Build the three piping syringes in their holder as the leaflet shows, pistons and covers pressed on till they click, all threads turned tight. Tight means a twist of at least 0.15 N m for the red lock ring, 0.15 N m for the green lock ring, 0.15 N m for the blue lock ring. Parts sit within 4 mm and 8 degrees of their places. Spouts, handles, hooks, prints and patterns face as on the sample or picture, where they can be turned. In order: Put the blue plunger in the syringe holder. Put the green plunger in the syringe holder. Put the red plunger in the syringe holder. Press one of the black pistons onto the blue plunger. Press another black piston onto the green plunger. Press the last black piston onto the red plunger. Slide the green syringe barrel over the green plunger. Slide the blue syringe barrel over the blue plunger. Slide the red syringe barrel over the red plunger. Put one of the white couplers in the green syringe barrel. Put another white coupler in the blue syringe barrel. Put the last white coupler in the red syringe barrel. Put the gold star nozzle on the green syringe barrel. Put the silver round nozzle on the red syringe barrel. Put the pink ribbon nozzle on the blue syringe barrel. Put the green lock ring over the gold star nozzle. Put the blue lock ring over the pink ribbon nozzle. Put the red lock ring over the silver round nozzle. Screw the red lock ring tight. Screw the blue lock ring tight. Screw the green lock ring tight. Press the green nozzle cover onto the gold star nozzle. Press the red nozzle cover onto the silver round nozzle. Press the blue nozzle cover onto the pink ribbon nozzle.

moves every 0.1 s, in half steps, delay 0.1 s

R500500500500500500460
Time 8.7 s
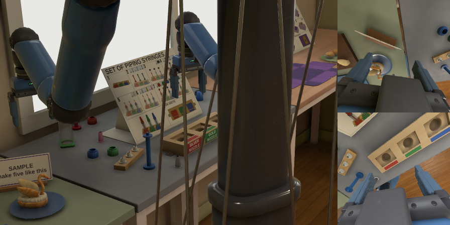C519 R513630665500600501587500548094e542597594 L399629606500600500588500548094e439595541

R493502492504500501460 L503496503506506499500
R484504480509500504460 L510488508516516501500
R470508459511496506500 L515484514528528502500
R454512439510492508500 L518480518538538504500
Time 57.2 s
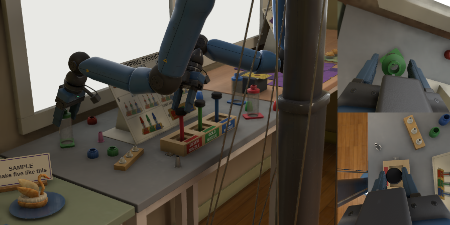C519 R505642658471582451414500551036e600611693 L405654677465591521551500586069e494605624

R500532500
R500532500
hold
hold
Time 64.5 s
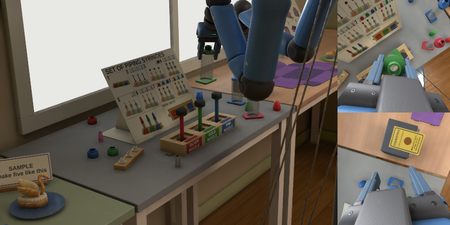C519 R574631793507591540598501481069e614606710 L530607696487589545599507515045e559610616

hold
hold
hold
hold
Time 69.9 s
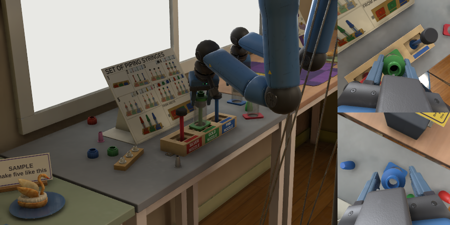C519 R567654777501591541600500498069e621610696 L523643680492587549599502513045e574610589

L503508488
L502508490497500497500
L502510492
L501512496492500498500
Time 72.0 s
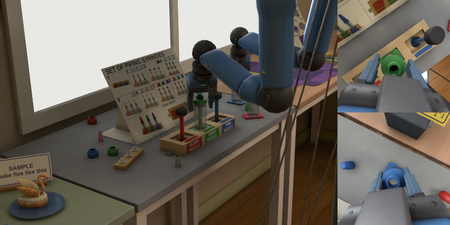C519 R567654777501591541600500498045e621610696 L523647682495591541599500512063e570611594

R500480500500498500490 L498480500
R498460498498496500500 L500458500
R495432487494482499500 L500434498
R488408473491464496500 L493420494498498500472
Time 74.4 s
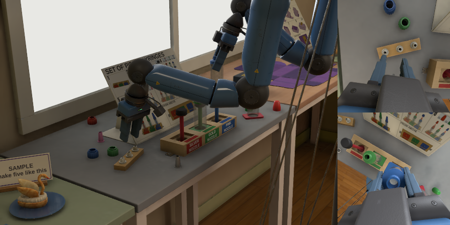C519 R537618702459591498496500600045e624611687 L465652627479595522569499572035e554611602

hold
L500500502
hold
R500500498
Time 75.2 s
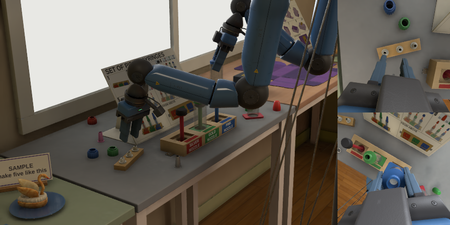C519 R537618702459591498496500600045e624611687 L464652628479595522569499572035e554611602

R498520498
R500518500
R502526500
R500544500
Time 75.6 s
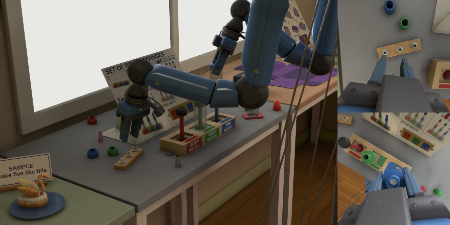C519 R537622701459591499496499600045e626611686 L464652627479595522569499572035e554610602

R500558500
R500566500
R502570500 L500500502
R502566500
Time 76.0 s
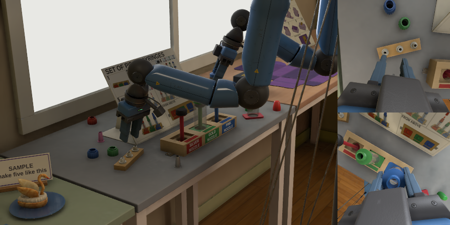C519 R537633701458591499496499600045e633611684 L464652627479595522569499572035e554611602

R502556500
R502546500
R502530500
hold
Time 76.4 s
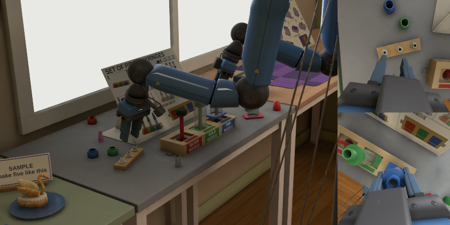C519 R537642701458591499496499600045e635611684 L465652627479595522569499572035e554611602

hold
hold
R504508499500500500500
R506508499499500504500
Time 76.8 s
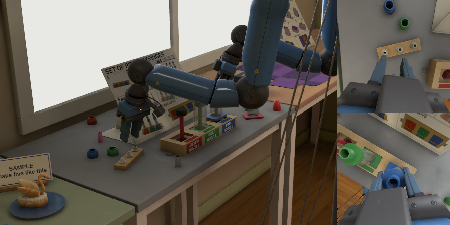C519 R537643701458591499496499600045e636611684 L464652628479595522569499572035e554611602

R508510500500500508500
R510510500502500511500
R511508498500500508500
R508510500
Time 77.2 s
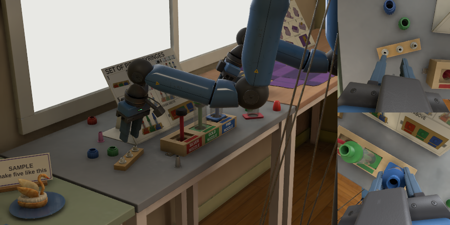C519 R538644701451587500496498600045e641611682 L464652628479595522569499572035e554611602

R506512499
R510512500
R512510501
R510510502
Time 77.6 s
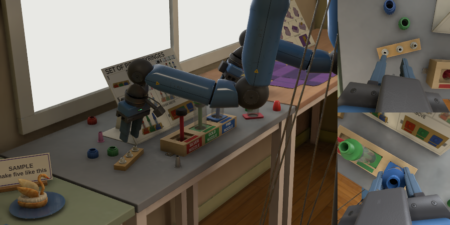C519 R539644701450587499496498600045e644610681 L464652627479595522569499572035e554611602

R508510502499500494500
R504514501500500490500
R500516500499500487500
R498516502499500487500
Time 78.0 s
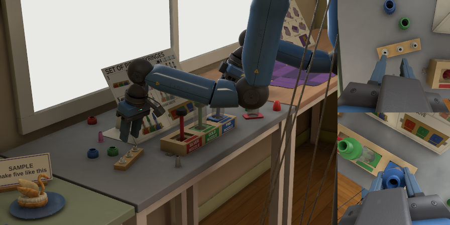C519 R539645701452588499496499600045e643611682 L464652627479595522569499572035e554611602

R498516502498500489500
R496514499500500490500
R496514499500500492500
R496516499499500494500
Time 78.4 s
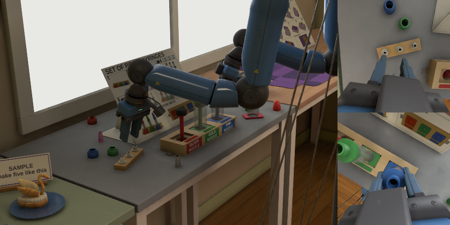C519 R538647701458591499496499600045e638611683 L464652628479595522569499572035e554611602

R498516500
hold
hold
R500508500
R500504500498500500518
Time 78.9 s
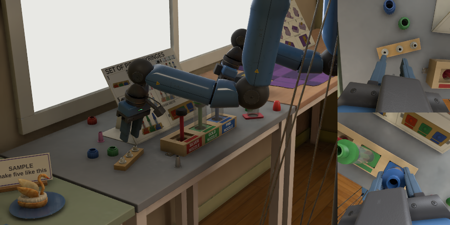C519 R537647701459591499496499600045e637611684 L465652627479595522569499572035e554611602

R500502500
hold
hold
hold
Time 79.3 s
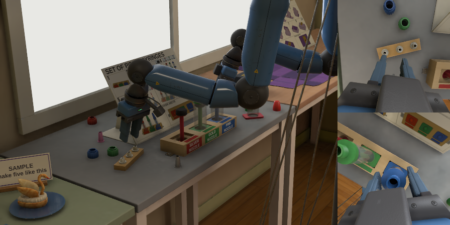C519 R537647701460592499496500600063e637611684 L464652628479595522569499572035e554611602

hold
R500496500 L498500500
R500482500 L487506495500494500500
R500462500 L474514490500488500500
R500442500 L470534489498478502500
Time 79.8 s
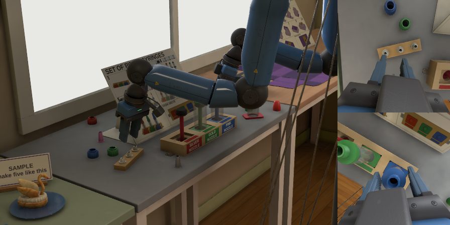C519 R537645701460591498496500600063e636611684 L463653627479595522568499573035e553610602

R503432503500500500506 L472552490498470502500
R522450519 L483552494500476502500
R545476537 L495540497500486502500
R570496554500502500500 L502520500
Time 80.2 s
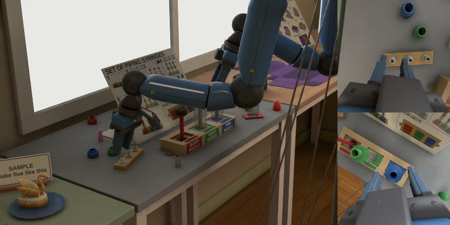C519 R539633703459591499496500600063e634611684 L457662625475595517554500584035e551610602

R588508566500506500500 L504504501500498500500
R593514572500506500500
R593518572500504500500
R587524568500504498500
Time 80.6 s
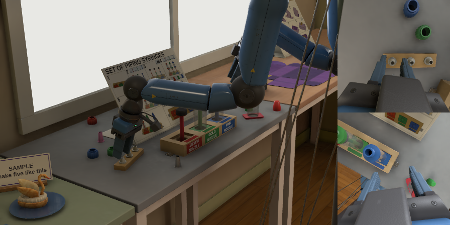C519 R557634717459591499499500600069e643610678 L458665625474595516552500586035e552610602

R578526562502504498500
R554526545 L498500500
R531524525500502500500
R514516511
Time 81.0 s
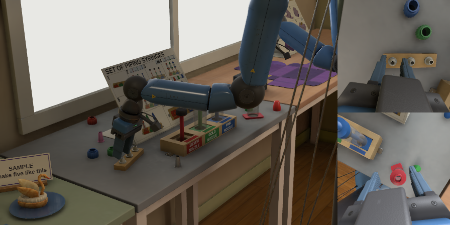C519 R573639730459591501501500600069e644609669 L457665625474595516552500586035e552610602

R503506503
hold
hold
R500512500
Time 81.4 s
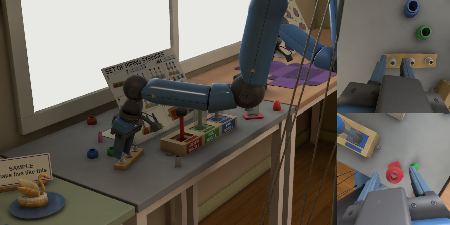C519 R575641731459591501502500600069e644609669 L457665625474595516552500586035e551610602

R502528498
R502546498
R502556498
R502548498
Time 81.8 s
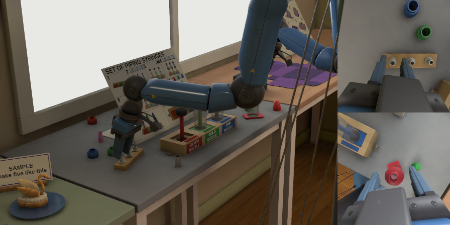C519 R575649731459591501502500600069e645609667 L457665625474595516552500586035e551610602

R500532498500500498460
R500514500500500498460
R500502500502500500460
hold
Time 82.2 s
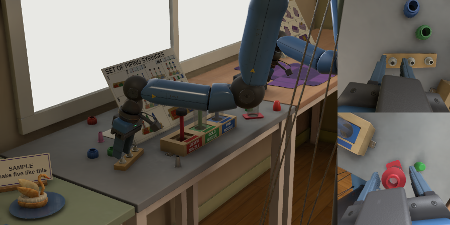C519 R575655731460592501502500600069e646608666 L457665625474595516552500586035e551610602

hold
R500500500500502500460
R500500500498502500490
R500500500500500500490
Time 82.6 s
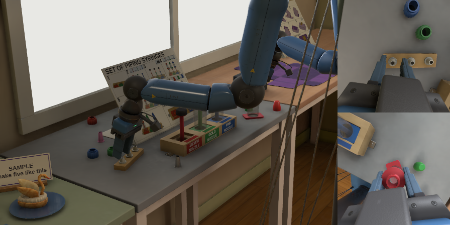C519 R575654730460591502502499600045e646608666 L457665625474595516552500586035e551610602

R500498500500498500490
R497486493
R496470481
R489460448500494498500
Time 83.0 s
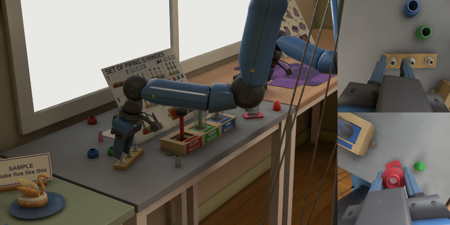C519 R575652729460592501502500600045e647608666 L457665625474595516552500586035e551610602

R482454416500488498500
R480454395500482498500
R477454389500478500500
R474456386498474498500
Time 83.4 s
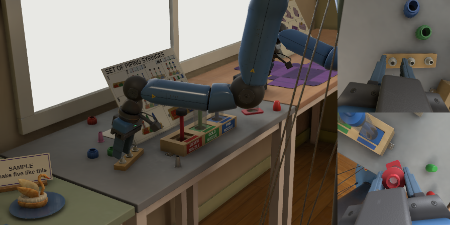C519 R572644714461592499494499600045e656606666 L457665625474595516552500586035e551610602

R470458387498472498500
R458458392498472500500
R449456397498472500500
R435452406498474500500
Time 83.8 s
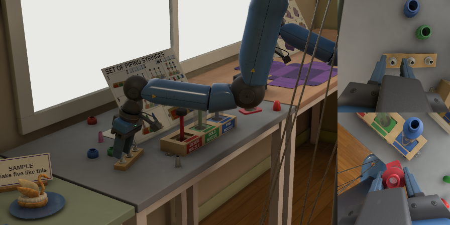C519 R565634689463593492474499597045e660607679 L457665625474595516552500586035e551610602

R420452415498474500500
R407454428498472500500
R398452441498472502500
R393454456498474502500
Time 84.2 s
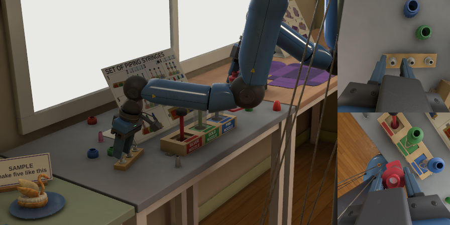C519 R548624671466593484455499589045e636611685 L457665625474595516552500586035e552610602

R391458466498474502500
R389462474497474503500
R389470475497476503500
R398486478499482504500
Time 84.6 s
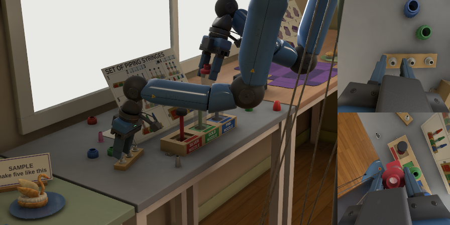C519 R521615661470592475436500577045e600605682 L457665625474595516552500586035e552610602

R414504481499490504500
R447520488500496502500
R479528495
R496518501500500502500
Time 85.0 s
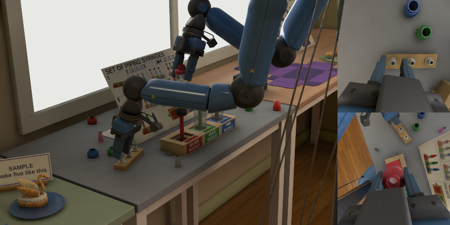C519 R506616658471592472431500572045e592602681 L457665625474595516552500586035e552610602

R502506502
hold
R500500500
hold
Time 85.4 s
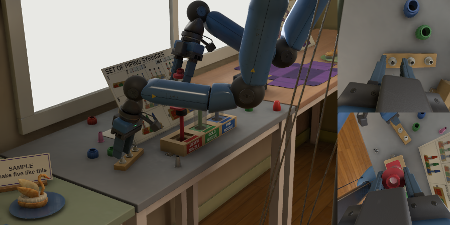C519 R505618658470591472431500572045e592602681 L457665625474595516552500586035e552610602

R500508500500502500500 L500508498
R502516500500504500500 L502514498
R502518500500504500500 L504516499
R502518500 L504514499
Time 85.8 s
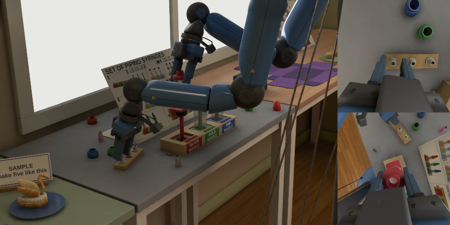C519 R505620658470591473432500573045e593602681 L457667625474595516552500586035e552610602

R502526500 L500508498
R502542500
R500560500
R500570500 L500502502
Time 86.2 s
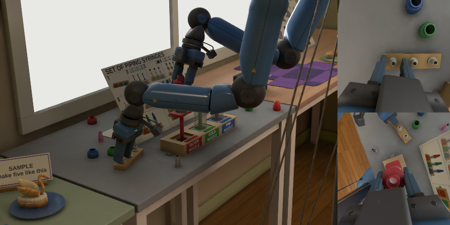C519 R505626658469591473433499574045e596604681 L458669625474595516552500586035e552610602

R502570500
R502566500
R502558500
R502548500
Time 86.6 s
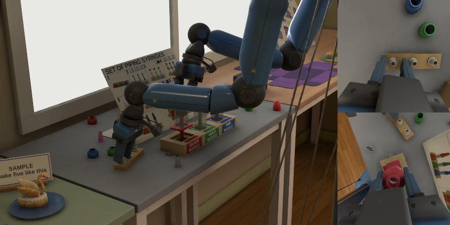C519 R505637658469591472432500574045e599605681 L458669625474595516552500586035e552610602

R502530500 L498500500
hold
hold
hold
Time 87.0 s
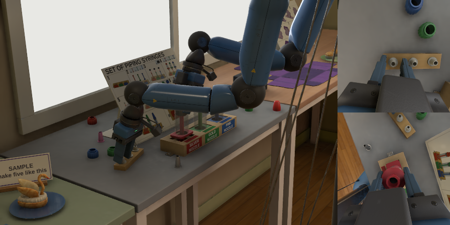C519 R505643658469591472432500574045e601606682 L458669625474595516552500586035e552610602

R502510500502500500500
R506510501501500506500
R508510500502502511500
R510512500502502511500
R510512502503500507500
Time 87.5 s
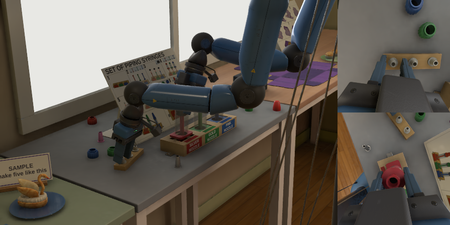C519 R506643658463589473433494574045e606607682 L458669625474595516552500586035e552610602

R508512502
R510512500500500498500
R512512501
R512512503
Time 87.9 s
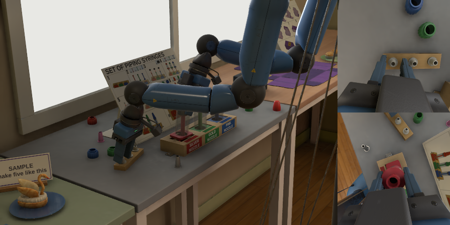C519 R507644658460588474434492574045e608608682 L458669625474595516552500586035e552610602

R510512502
R506514501500500492500
R502516502501500488500
R500518502501500486500
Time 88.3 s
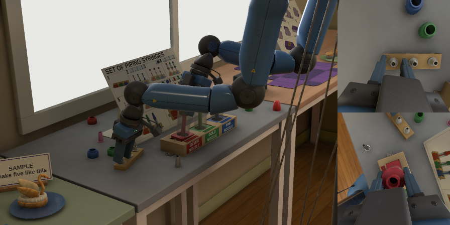C519 R507644658460588473434493574045e608608682 L458669625474595516552500586035e552610602

R497518503501500486500
R498516502501500488500
R498516502502500490500
R498516502
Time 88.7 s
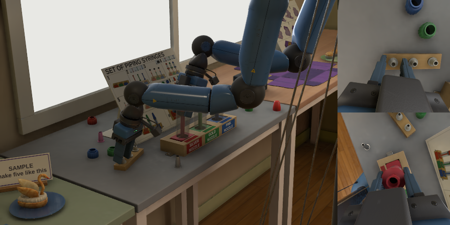C519 R506646658468591473433498574045e603606682 L458669625474595516552500586035e552610602

R498516502501500496500
hold
R500512502500500498500
hold
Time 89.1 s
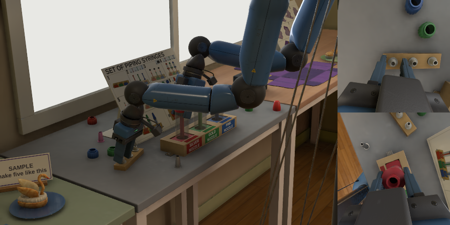C519 R505647658469591473433499574045e601606682 L458669625474595516552500586035e552610602

hold
R502506502
R502504502500500498518 L498500502500500500466
R502502502
hold
